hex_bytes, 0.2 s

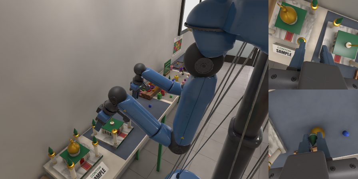R 4 625 966, -13 99 10, 60 -1 80, 19. L -167 554 612, -44 88 19, 41 1 91, 37. Base. Camera 754, 0 50 86, 100 1 0

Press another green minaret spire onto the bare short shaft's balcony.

8E65B8825800800800FFF77959A7D782E7A78039B5800800800
